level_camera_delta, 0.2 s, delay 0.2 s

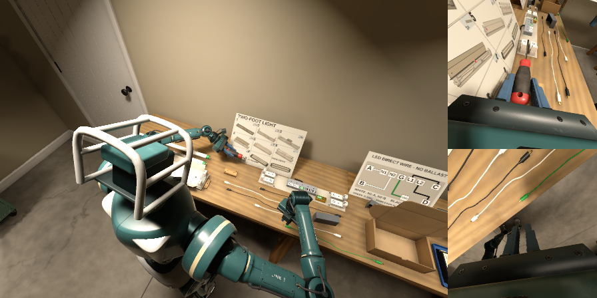R 298 917 357, 0 100 -1, 69 -1 -72, 14. L 65 938 778, 78 54 -33, -39 0 -92, 33. Base. Camera 1050, 1 76 65, 100 -1 0

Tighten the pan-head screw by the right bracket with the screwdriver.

L500484500500500500467 B500500500
